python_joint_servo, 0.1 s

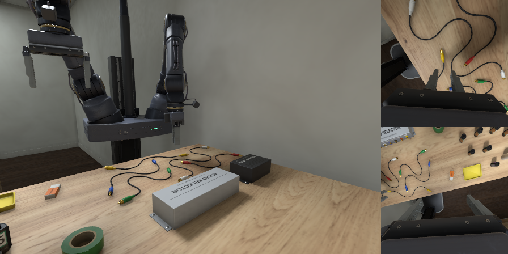R joints 9 16 8 90 -23 75 4, 453 -305 1087, 0 0 -100, 0 -100 0, 110. L joints -36 47 -19 109 -9 33 101, 413 58 872, 0 0 -100, 95 -32 0, 30. Torso joints 540. Camera 1075 -301 1061, -83 53 -17, 54 84 0
right.servo_j([0.160, 0.274, 0.134, 1.569, -0.400, 1.310, 0.075])
right.gripper.move(0.110)
left.servo_j([-0.633, 0.828, -0.336, 1.898, -0.150, 0.583, 1.764])
left.gripper.move(0.030)
torso.move(0.540)

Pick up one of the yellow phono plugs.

left.servo_j([-0.643, 0.906, -0.364, 1.893, -0.087, 0.517, 1.876])
left.gripper.move(0.027)
